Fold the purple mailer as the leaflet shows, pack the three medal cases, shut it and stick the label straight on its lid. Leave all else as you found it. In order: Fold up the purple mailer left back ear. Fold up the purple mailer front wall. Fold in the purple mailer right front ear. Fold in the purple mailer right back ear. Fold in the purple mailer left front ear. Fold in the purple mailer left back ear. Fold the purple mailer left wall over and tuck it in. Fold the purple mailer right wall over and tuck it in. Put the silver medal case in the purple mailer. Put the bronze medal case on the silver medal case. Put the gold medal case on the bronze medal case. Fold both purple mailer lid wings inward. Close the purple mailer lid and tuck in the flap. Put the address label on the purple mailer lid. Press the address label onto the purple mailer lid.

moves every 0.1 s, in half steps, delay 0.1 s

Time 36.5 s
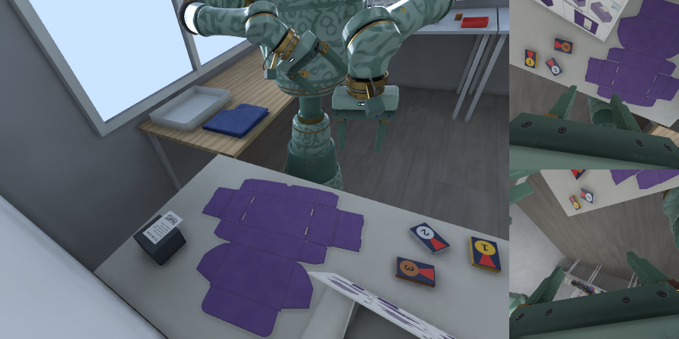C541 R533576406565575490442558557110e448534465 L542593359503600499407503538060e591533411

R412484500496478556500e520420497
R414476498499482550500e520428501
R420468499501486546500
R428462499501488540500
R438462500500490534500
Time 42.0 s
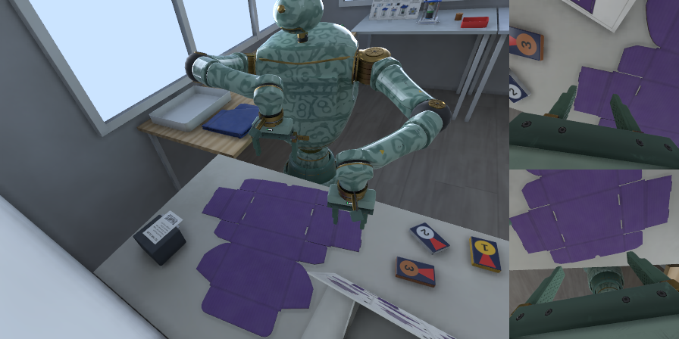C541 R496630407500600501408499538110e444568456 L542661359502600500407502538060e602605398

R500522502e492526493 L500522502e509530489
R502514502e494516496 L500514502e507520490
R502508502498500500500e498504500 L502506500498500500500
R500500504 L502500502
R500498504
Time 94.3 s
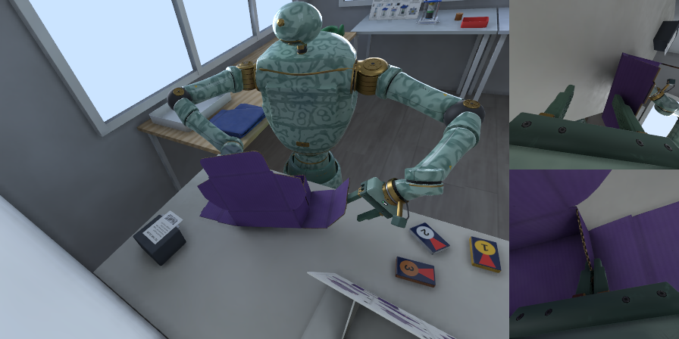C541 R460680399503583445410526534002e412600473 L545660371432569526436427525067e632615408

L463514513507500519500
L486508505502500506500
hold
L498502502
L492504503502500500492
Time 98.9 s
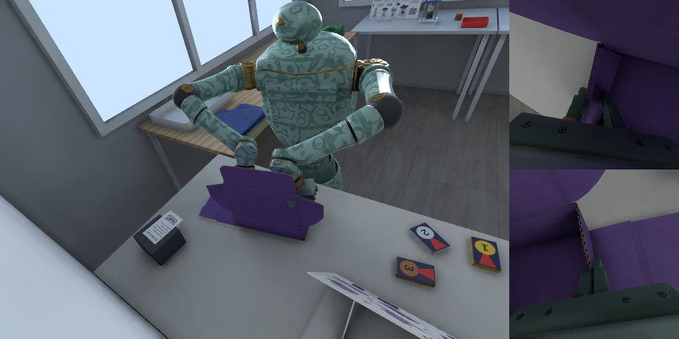C541 R460679399482586453407500536002e423593462 L517673382527596490410529534028e570595396

L506516496504500506490
L504518498509500521490
L500520500512500529490
L498518502512500529491
L498520502509500519500
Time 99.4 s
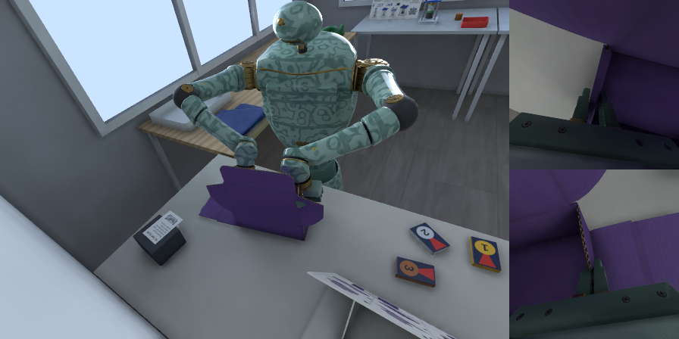C541 R460679399482586453407500536002e422593462 L517673382510599496407511535016e580597394

L500520502505500508495
L500516500502500502500
hold
hold
L498520496488500503500
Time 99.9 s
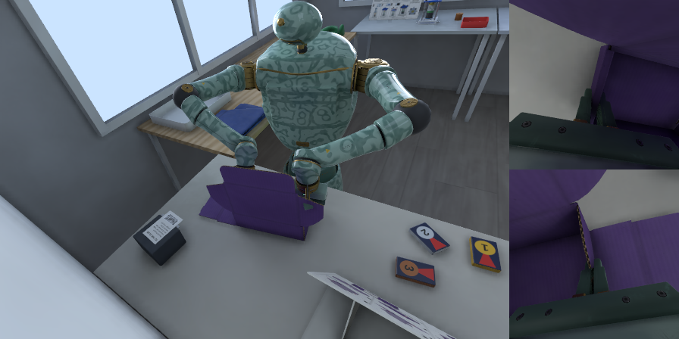C541 R460679399482586453407500536002e422593462 L517673382499600500407500536011e586600394

L497522492473500508500
L495522488467500510507
L495522486467500512500
L495520484467500512500
L497516486467500512510
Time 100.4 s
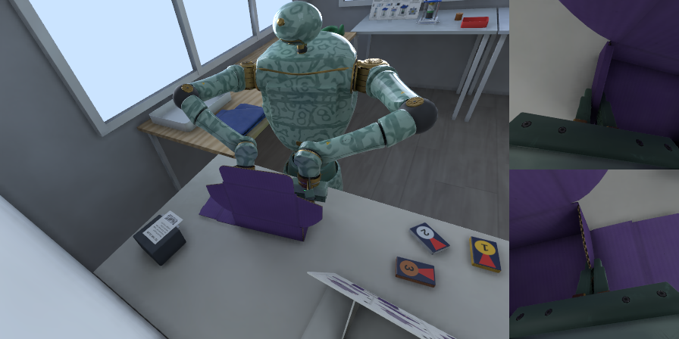C541 R460680399481586453407500536002e423593462 L516675380490596475407500536011e590600394

L499516490466500506500
L502510496466500500500
L506512496477500490500
L508516497487500483500
L508520497495500486500
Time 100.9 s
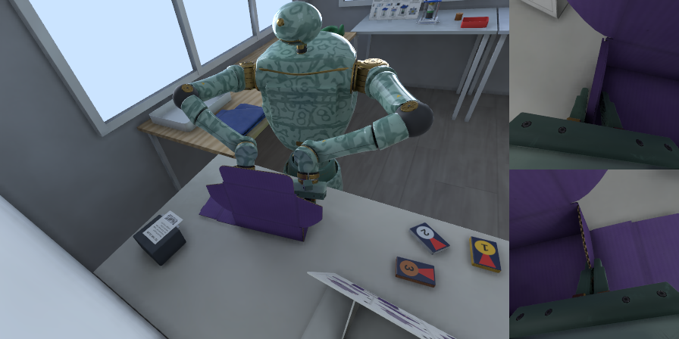C541 R460680399481586453407499536002e423593461 L515678378489586451407509536023e588602394

L508526497
hold
L508520497500496496495
hold
hold
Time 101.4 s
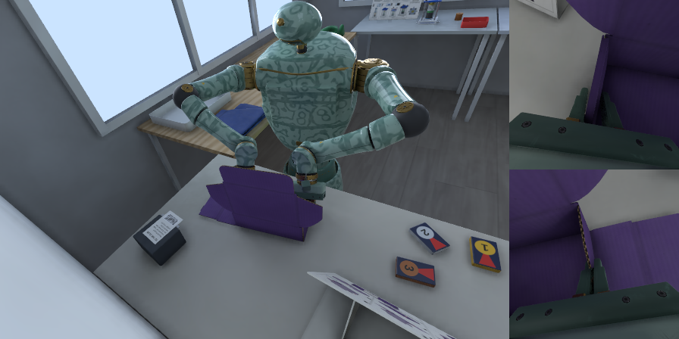C541 R460680399481586453407499536002e423593461 L516679378491586450407511536023e586602394

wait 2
L508514497509496485500
L510508499522494473500e464480502
L508500501526492470500
L504492502528492472500
L502486504528492472500
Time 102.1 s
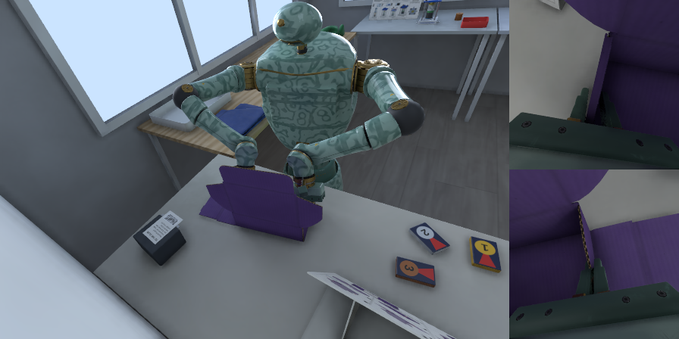C541 R460680399482586453407500536002e422593462 L517679378504592461408519535022e581600394

R500510502 L502486504528492472500
L502484506528492472500
L502484506528492472500
R500510502504500506500 L500488506517494479500
L500496504507498488500
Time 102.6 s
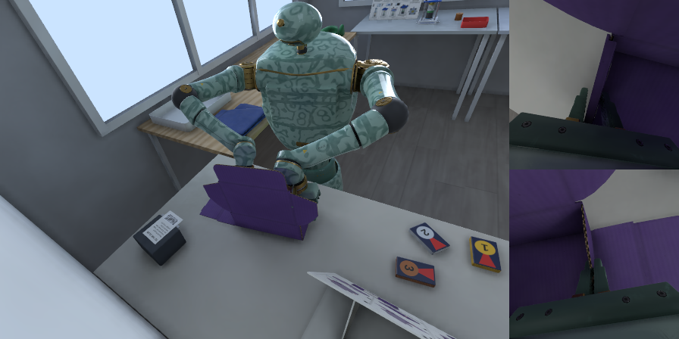C541 R460679399484586452407503536003e421594463 L518676379525596485411529536024e572597396

hold
L500498502503498492490
hold
hold
L500502502499498490490
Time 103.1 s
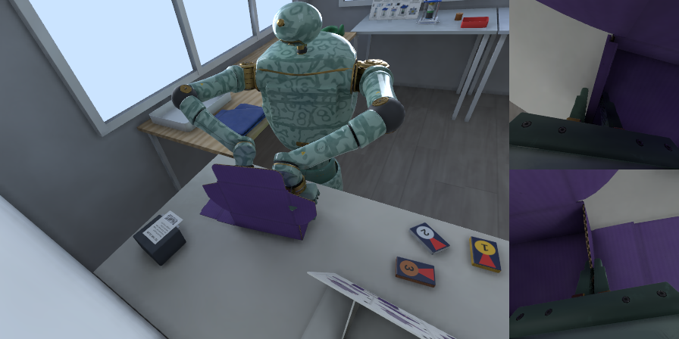C541 R461679399485586452407503535004e421594463 L518675379526596488411528536021e571598396

L500502502499498490490
L500500502499498488490
L500502502499498490500
L498504504504498502500
L496506504509498517500
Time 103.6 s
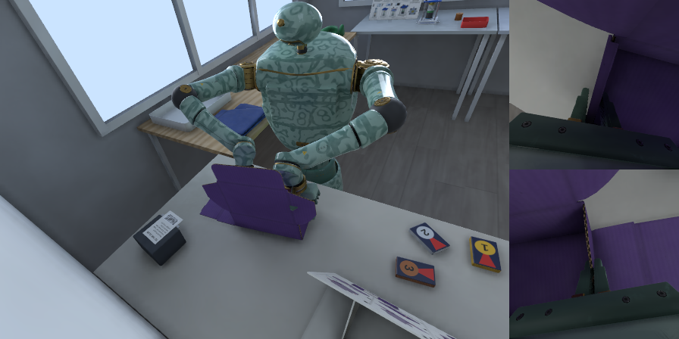C541 R460679399485586452406503535004e421594463 L517675379524596489411527537020e572598396

L496506504512498525491
L496502504510498525500
L496502502507500515500
L496498500503500508500
hold
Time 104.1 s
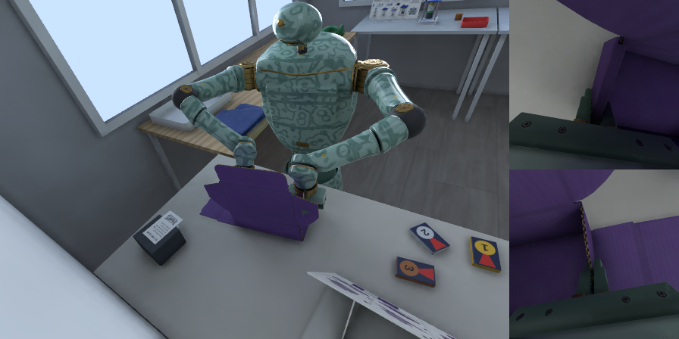C541 R461680399483586452407502536003e422594462 L516677380502600499408502539010e584603394

hold
L497496492487500509500
L497498484475502514496
L497496480469502518507
L498494478467502520509
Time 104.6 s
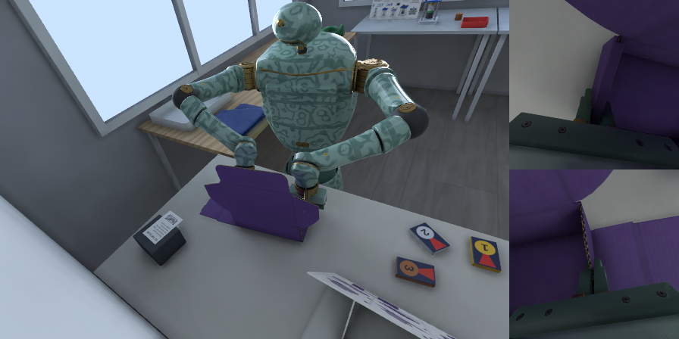C541 R460680398482586453407501537003e422594462 L516678379499600491408502540010e586603394

L500494478465502520500
L502498478467502516500
L505498484465502510500
L511498491466502502510
L510500495476502492503
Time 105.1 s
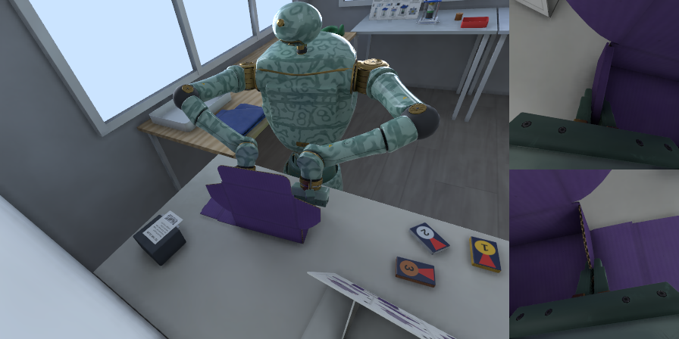C541 R461680398481587454407500538003e423593461 L515677374485591461409502541010e592604394

L506502496487500485500
L506504496493500487500
L508506495496500494505
L506512494
L504516496
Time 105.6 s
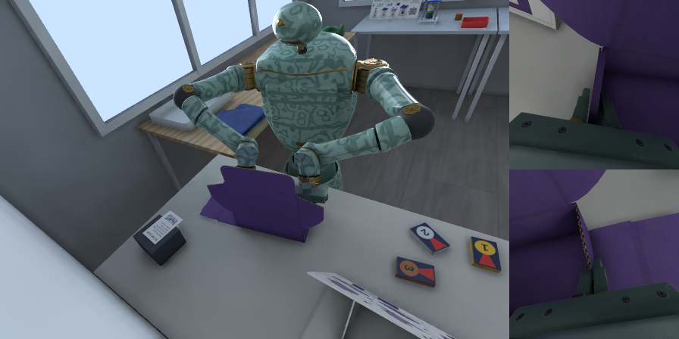C541 R461680398481587454407499537002e423593461 L516677374489586450410513541021e590604394

L504520496
L504520498
L504516498
hold
hold
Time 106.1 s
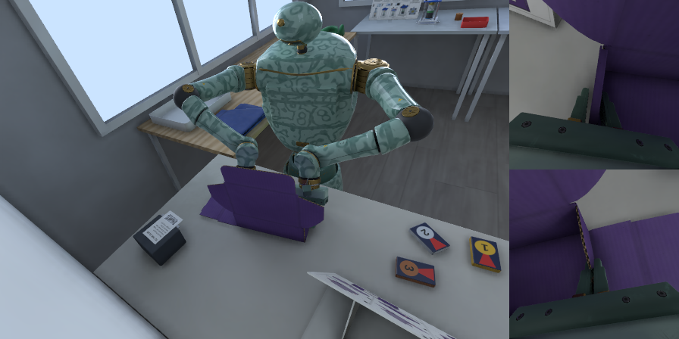C541 R461680398481587454407499537002e423593461 L516679374489586450410513541020e589606394

hold
L504516498
L504518498
hold
L504518496
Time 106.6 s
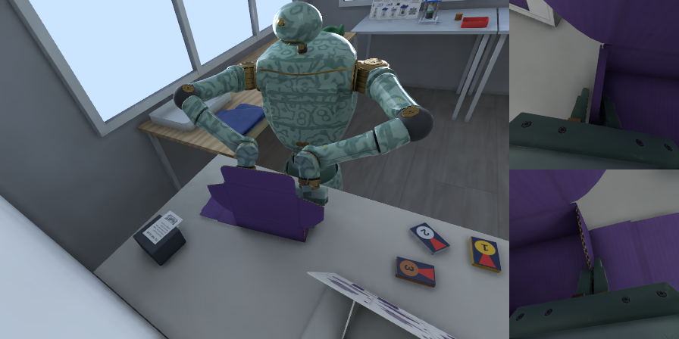C541 R461680398481587454407499537002e423593461 L516679374490586451410513542020e589606394

hold
hold
R498508504500498500512 L502502506500494506494
R498508504500498500527 L499488516503492512496
L497486512503494516500
R502498506498498500500 L495490508503498516500
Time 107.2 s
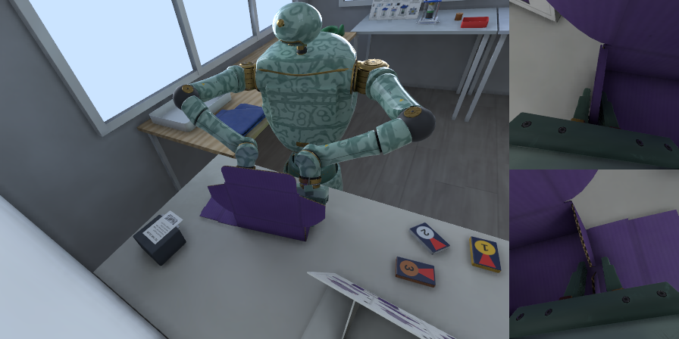C541 R460680399481587455407499537029e423593461 L516679375488587453408508539014e591606394

R508468523 L498496504501500510500
R511432539498498500497e492444524 L500498500500500504484
R505416544502498496500e483434539
R491422543507498490500
R466444532511496481500
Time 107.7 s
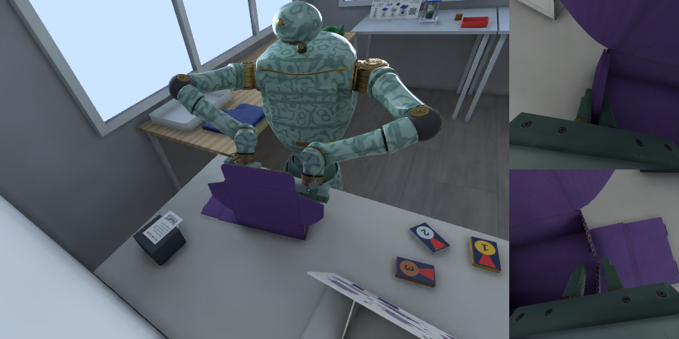C541 R462668406483587454406501535029e420584467 L516677376481587454407500538009e594606394

R444464520516494473500
R435472514518494469500
R433474511518494469474
R431484511516494469500
R425496513516494469500
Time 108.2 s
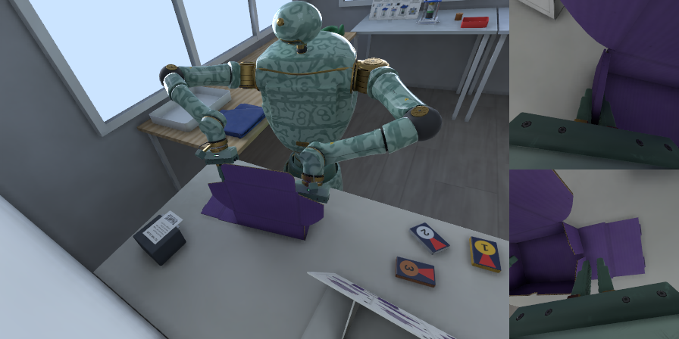C541 R448657412507594466407519532000e407583488 L515677376481587454407500538009e594606394

R419514516516496471500
R417528518514496473500 L500500502
R417534518514496475500
R423534517514498477500
R455520511507500486500
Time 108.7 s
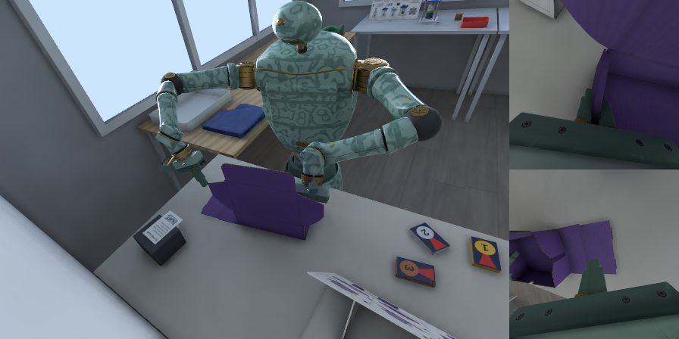C541 R425662417535592481414539532000e401594497 L515677376481587454407500538009e594606394

R488506503502500496500
hold
hold
hold
hold
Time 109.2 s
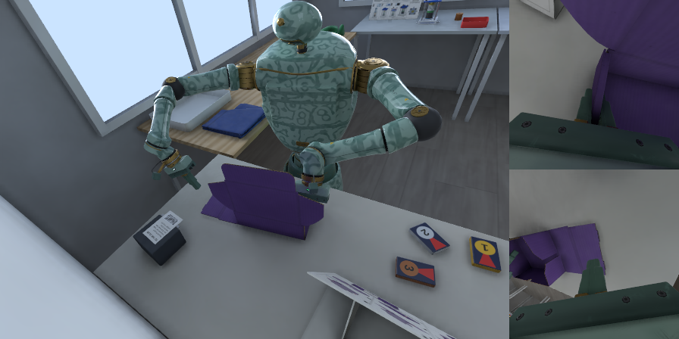C541 R419664418541590484417544534000e401597497 L515677376481587454407500538009e594606394

R500498502
L502498502
R502498502
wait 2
R500500502
R502502504 L502500500504500506500
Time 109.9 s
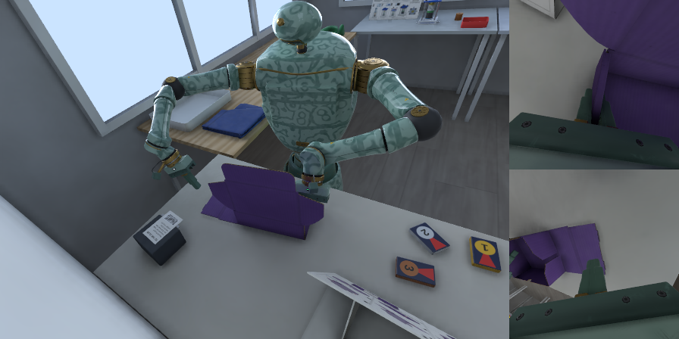C541 R420664418540590484416544534000e401597497 L516677377481587454407500538009e594606394

R503508508498500496500 L504500498509500519500
R505512510496500494500 L506500498512502529500
R505512510496500494500 L508500499512500533500
R520512501498500494500 L508500499510500525500
R549506485499500492500e503502484
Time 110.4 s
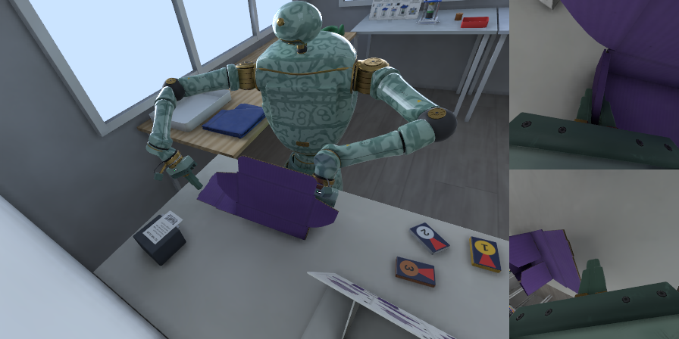C541 R421667420544588482418548533000e400599499 L517677376463585462410477537009e606610396

R558492480495500486520e503498486 Le502496500
R541468485492500477500
R529458492488500471538
R529472492486500469500e495530514
R537488485486500467519e497548508
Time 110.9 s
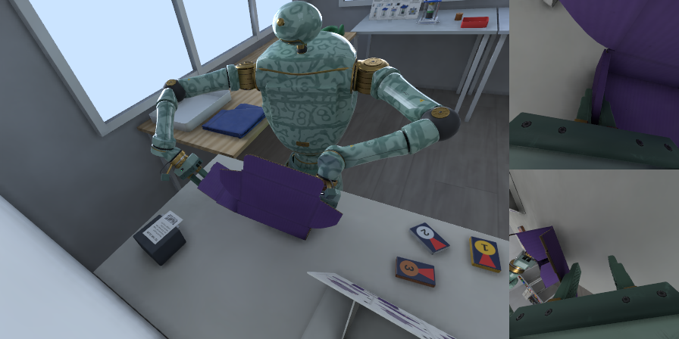C541 R432662416560576476429565528050e400600498 L517677376461584463411475537009e608610397

R547506481486500465500e502560498 L500498500500500500500
R541512485490502473500e504550496
R521506493495502488500
hold
R502498500
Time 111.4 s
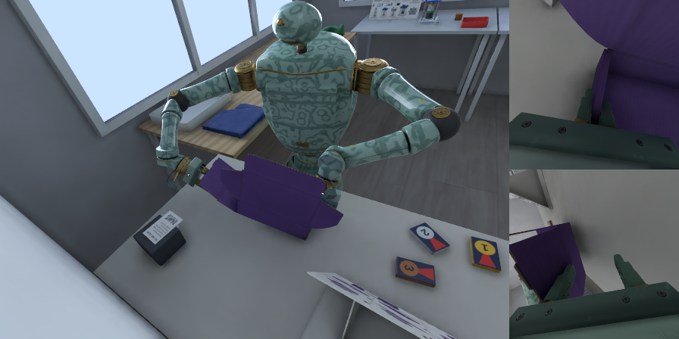C541 R441663412575559469445581522068e401612499 L517677376460584463411474537009e609610397

L500500502
R504500500500500500492 L498500504497500492500
R510500499 L496498504492500477500
R514502497e502510494 L494500504486500467500
R512502495e502514496 L494500502485500463500
R519492493500500502496e502510494 L496500502488500469500
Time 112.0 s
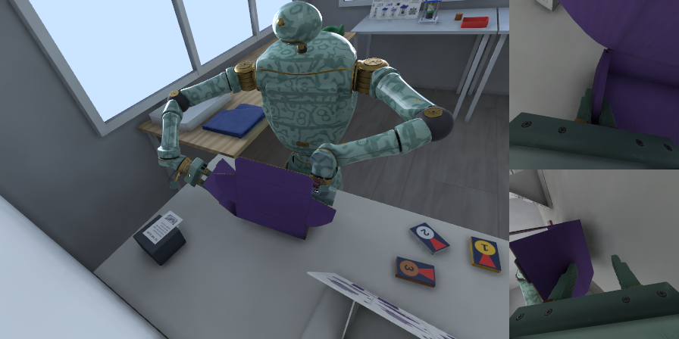C541 R443663411575559469445581522060e401613498 L516677376471586458408488538009e601608395

R535480488502500506500e503502488 L498498502493500481500
R549474481503500508500 L500498502497500492500
R556478478503500508500
R551486481503500510500
R541496487505500512500
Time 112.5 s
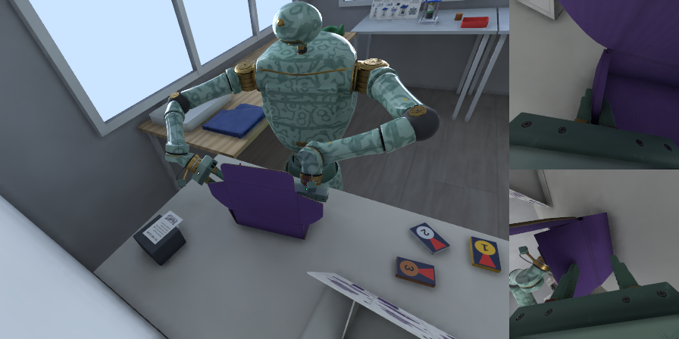C541 R453659407571564471441577524055e402613493 L515677377483587453407502538009e593606394

R537504489507500519500 L502502500498500494500
R535514488510498525500
R533520488512498527497 L502500500498500496500
R525526492512500529500 L504500498500500500500
R516526495510500529496 L502500498502500502500
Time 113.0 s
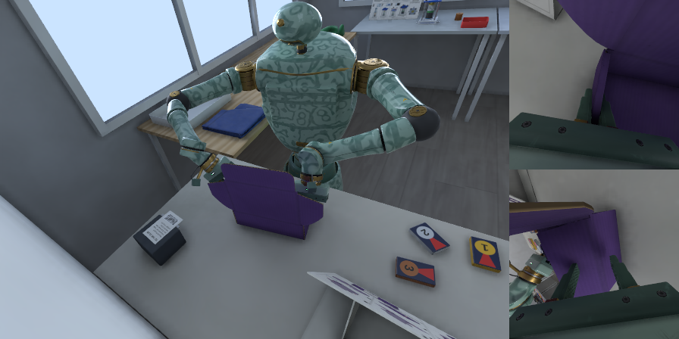C541 R463661403558578477427562530053e406607482 L515677377483587453407502538009e593606394

R510522499510500527500
R504516500507500519500
hold
R500502500502500502500 L500498502500500500500
hold
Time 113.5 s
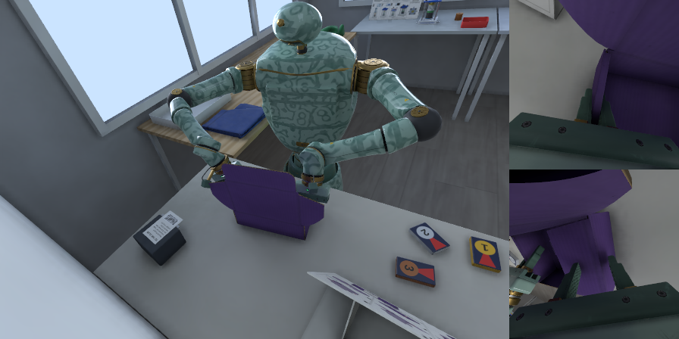C541 R465665402542589483417545534049e411602475 L516677376481587454408501538009e594606394

hold
R504506500503500508500
R508512499505500516503
R510514497507500519500
R508514497509500519495
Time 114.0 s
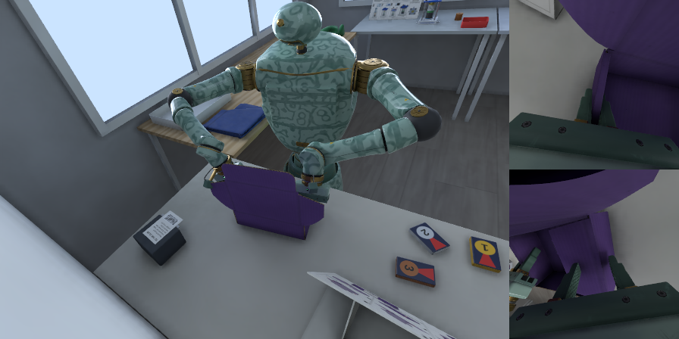C541 R466667402536592485415539535052e413600472 L516677376481587454408501538009e594606394

R504516500510500527500
R502520502512500533493
R500522502514500535500e551474453
R500524502516498533500e557474454
R496522504516498535500e559482456
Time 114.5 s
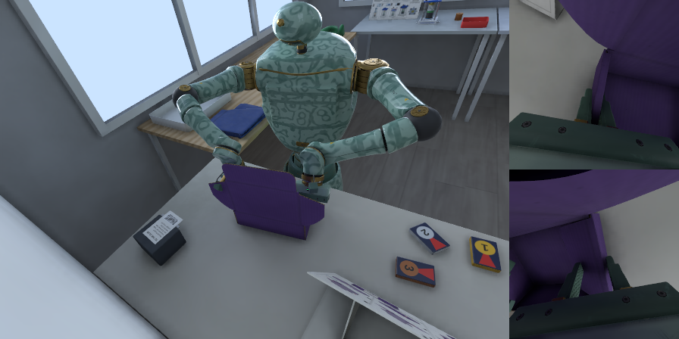C541 R466671401510599495408511538041e423594461 L516677376482587454407501538009e594606394

R492516505514500535503
R492508505514500535500
R492504505514500535488 L500498500500500500510
R490502505508500523500 L502498500500500500507
R487504507505500512490 L502498500500500500515
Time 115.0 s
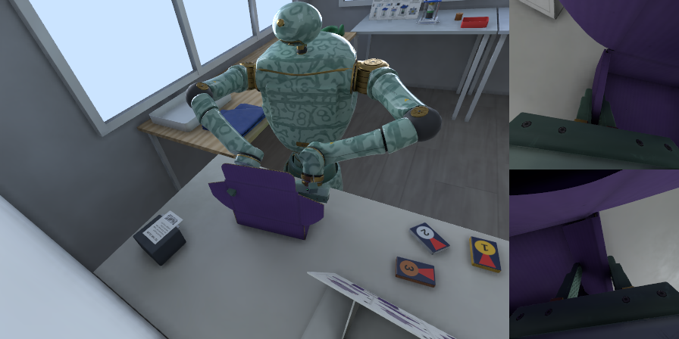C541 R464674402477597510410475537043e440589450 L516677376481587454407500538017e594606394

R483506509503500508490 L498498502
R483508509503500508490 L498494500500500500508
R485510507503500508490 L500464500
R490510505503500508490 L500428500500500500506e506450502
R492510505503500508490 L500412502
